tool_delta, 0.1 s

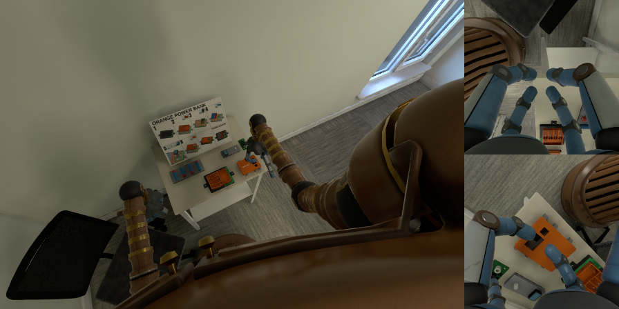R 153 1016 528, 11 97 -21, -89 0 -45, 28, tips 0 -27 163, 146 0 157, 0 21 163, -145 0 158. L -368 977 230, 0 100 0, -95 0 31, 30, tips 0 25 178, 25 0 179, 0 -25 179, -24 0 179. Base. Camera 1086, 0 87 49, 100 0 0

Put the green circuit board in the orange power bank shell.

R500503504500500500495t500505500i500500501m500499500r499500499 L500500500500500500501t500500500i500500500m500500500r500500500 B500500500
